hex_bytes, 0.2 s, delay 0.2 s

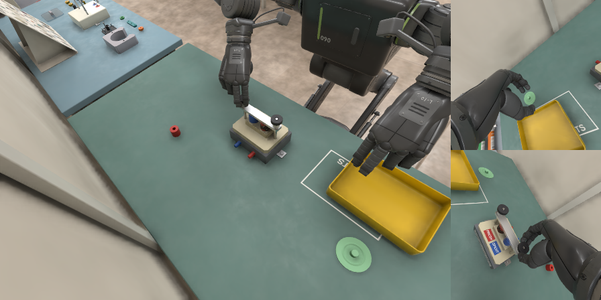R -7 460 476, -1 100 -1, -21 -1 -98, 23, tips 15 27 124, 24 64 126, 7 65 126, -10 43 56, -22 42 51. L 218 389 225, 0 100 0, 73 0 69, 37, tips 15 -21 124, 24 -73 125, 6 -73 125, -10 -40 66, -21 -39 60. Base. Camera 606, -11 83 55, 99 13 0

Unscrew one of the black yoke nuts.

8097FA8088047FE954B977FF7E48007FB8217FE8008168018008008008008008008008008008008008009C5800800800800800800800800800800800800800800800800800800
